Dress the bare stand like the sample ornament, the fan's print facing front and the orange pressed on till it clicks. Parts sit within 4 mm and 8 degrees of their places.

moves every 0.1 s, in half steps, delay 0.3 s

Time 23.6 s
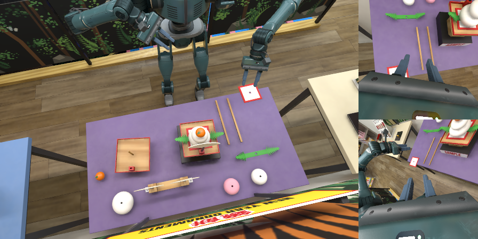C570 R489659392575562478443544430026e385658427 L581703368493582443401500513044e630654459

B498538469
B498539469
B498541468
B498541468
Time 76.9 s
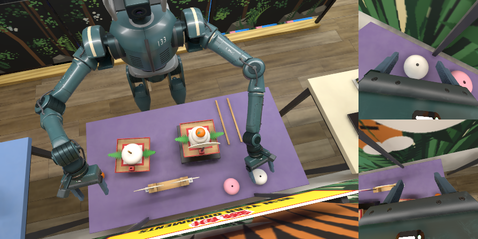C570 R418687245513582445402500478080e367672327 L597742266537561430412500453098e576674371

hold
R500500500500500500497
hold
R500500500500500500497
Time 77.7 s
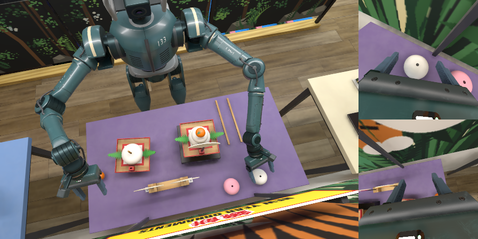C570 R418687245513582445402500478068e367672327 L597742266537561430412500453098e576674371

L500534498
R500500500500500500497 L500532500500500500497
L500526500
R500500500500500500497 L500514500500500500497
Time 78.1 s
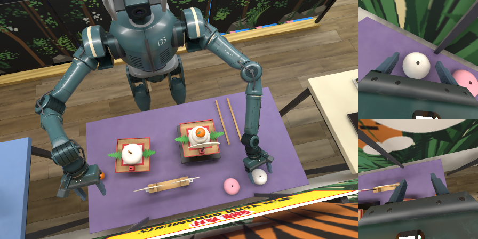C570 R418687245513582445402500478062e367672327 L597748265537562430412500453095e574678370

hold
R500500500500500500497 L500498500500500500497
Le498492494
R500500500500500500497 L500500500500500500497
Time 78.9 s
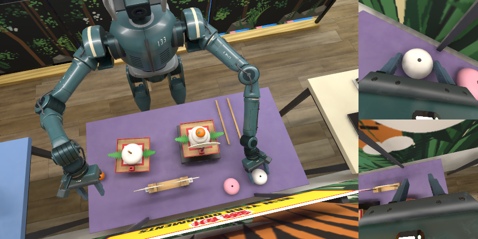C570 R418687245513582445402500478050e367672327 L597752265537562430412500453083e572680368

hold
R500500500500500500497 L500500500500500500497
hold
R500500500500500500497
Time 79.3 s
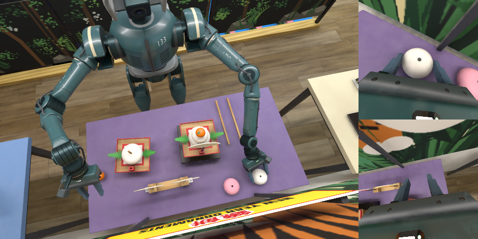C570 R418687245513582445402500478044e367672327 L597752265537562430412500453077e572681368

hold
R500500500500500500497
hold
R500500500500500500497 L500494500
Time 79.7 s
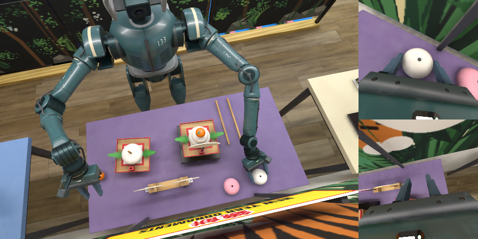C570 R418687245513582445402500478038e367672327 L597752265537562430412500453076e572681368

L500480500
L496462498500502500500
L488446498500506500500
L476434499500510500500
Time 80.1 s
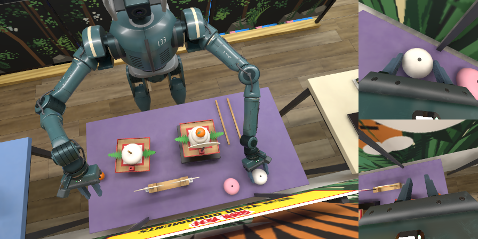C570 R418687245513582445402500478032e367672327 L597752265537562430412500453076e572680368

L462418499500514500500
R500500500500500500497e500500500 L452408496500518500500e517438519
Re498498502 L446404496500520500500e513438518
L446404496500520500500e509442516
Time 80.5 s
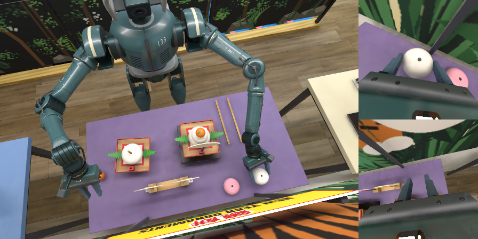C570 R418687245513582445402500478032e367672327 L593740265533562429409500458076e576674371

L446404496500520500500e505442516
L444402496500522500500
L440406498500522500500
L438410502500522500500
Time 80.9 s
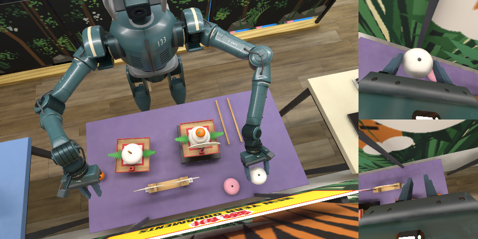C570 R418687245513582445402500478029e367672327 L582720264523562425404500471076e579661375

L432414504500522500500
L426418505500522500500
L418424507500522500500
L412430511500522500500e488462502
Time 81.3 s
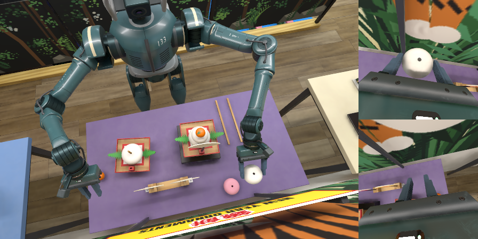C570 R418687245513582445402500478029e367672327 L570700264511562422401500486076e580651378

L407438515500522500500
L403448519500522500500
L399454521500522500500
L397462522500522500500
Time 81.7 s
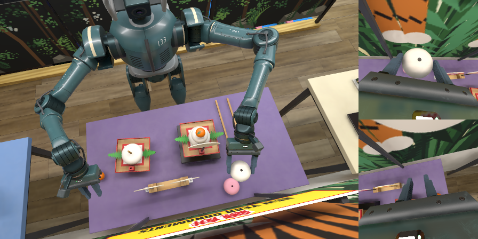C570 R418687245513582445402500478029e367672327 L552685266498562421400500502076e578644379

L395468524500522500500
L395476526500522500500e478478487
L393484528500522502500e476476485
L391492530500522502500
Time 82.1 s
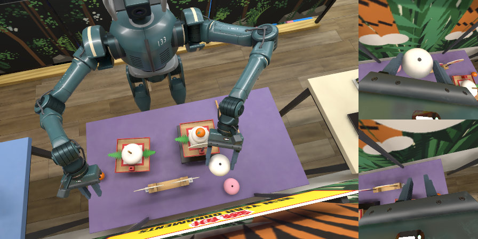C570 R418687245513582445402500478029e367672327 L531675270486562423402500518076e575639378

L391502530500522500500
L393512532500524500500
L397524534500524500500
L401532537500524500500e471498473
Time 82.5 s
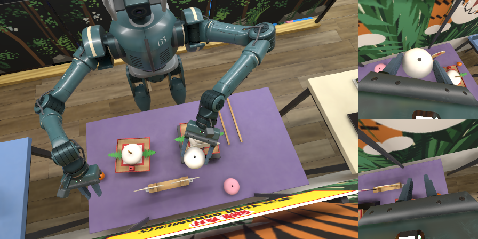C570 R418687245513582445402500478029e367672327 L511672275475561425405500532076e571635375

L403542537502524500500e469502471
L407550537500522500500e469510467
L413558537500522502500e471518465
L417564537500522502500
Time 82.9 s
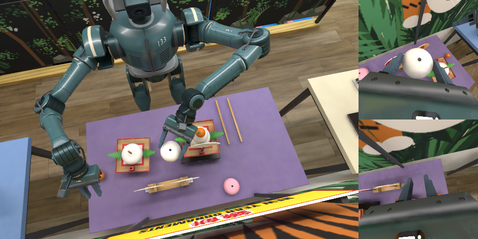C570 R418687245513582445402500478029e367672327 L486678283461562431413500549076e565634369

L419566537500522500500
L419564537500522500500
L425560533500520500500
L435554530500516500500e467534469
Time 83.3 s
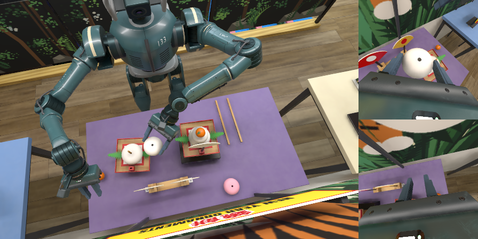C570 R418687245513582445402500478029e367672327 L468690291451562439422500562076e559638362

L449544524500512502500e469530475
L461536519500510500500
L478528511500506500500
L490522506500504500500
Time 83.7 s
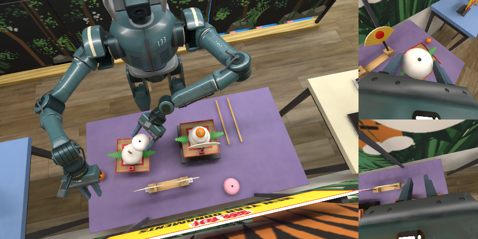C570 R418687245513582445402500478029e367672327 L453703297443562446431500572076e551646354

L498516502
L500508500
L500504500
hold
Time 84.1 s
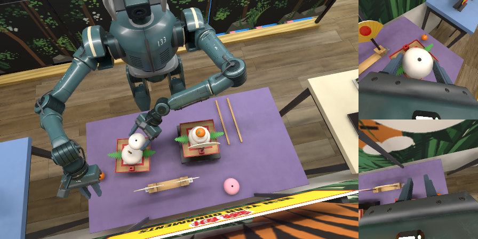C570 R418687245513582445402500478029e367672327 L448708300441562448434500575076e548651351

hold
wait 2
L488500490
L477502479
L463504471
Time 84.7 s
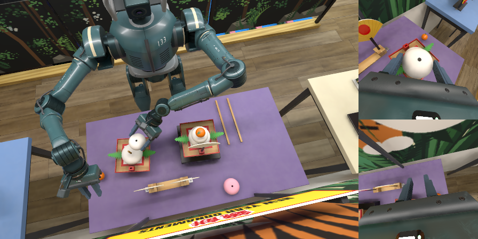C570 R418687245513582445402500478029e367672327 L448709300441562448434500575076e548652351

L457504464e451500482
L459506467e453500484
L469508475e464504489
L482510485e480506493
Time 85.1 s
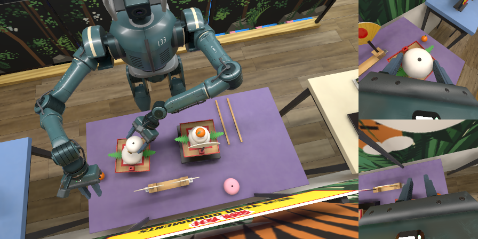C570 R418687245513582445402500478029e367672327 L444710296441562448434500575076e543652349

L492510492
L498512498
L500514500
L500514500
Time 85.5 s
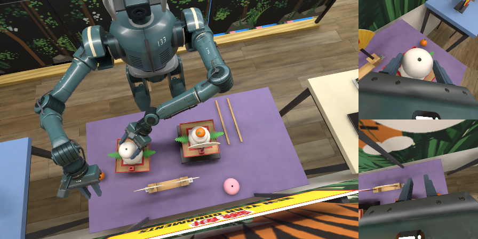C570 R418687245513582445402500478029e367672327 L437711290441562448434500575076e535653346

L500512500
hold
hold
hold
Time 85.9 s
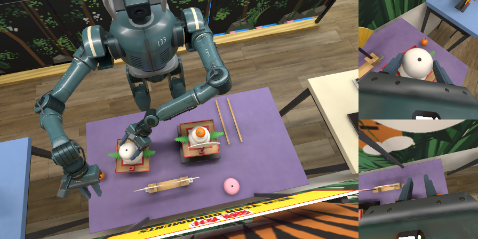C570 R418687245513582445402500478029e367672327 L437714290441562448434500575076e534655345

L500516498
L500532498
R500500500 L502540500
L500538500e500528498
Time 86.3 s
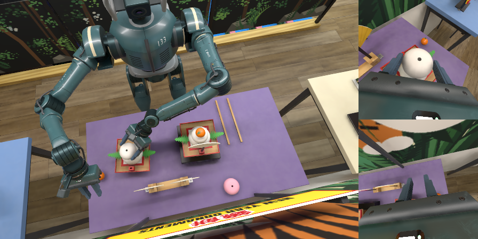C570 R418687245513582445402500478029e367672327 L437715290441562448434500575076e535656345

L500530498
L500520498500500500516
L500510498
L500504500
